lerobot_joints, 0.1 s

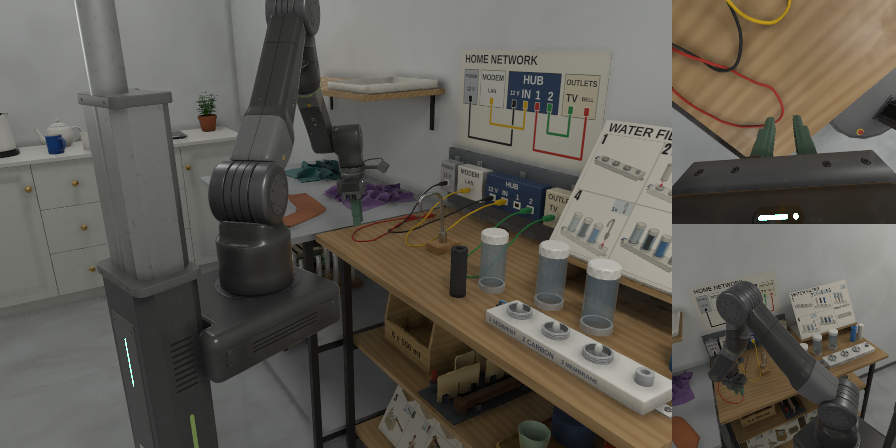R joints -29 48 93 -8 39 92, 523 159 868, 5 -8 -100, -84 -55 0, 23. Torso joints 494. Base. Camera -503 -806 1344, 66 68 -33, 71 -71 -3
{"j1.pos": -28.9, "j2.pos": 48.3, "j3.pos": 93.2, "j4.pos": -8.3, "j5.pos": 38.6, "j6.pos": 92.3, "grip.pos": 21, "t1.pos": 494.5, "forward.pos": 0.0, "left.pos": 0.0, "turn_left.pos": 0.0}

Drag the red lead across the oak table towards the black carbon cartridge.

{"j1.pos": -27.5, "j2.pos": 50.9, "j3.pos": 92.1, "j4.pos": -4.5, "j5.pos": 36.6, "j6.pos": 87.0, "grip.pos": 21, "t1.pos": 494.4, "forward.pos": 0.0, "left.pos": 0.0, "turn_left.pos": 0.0}
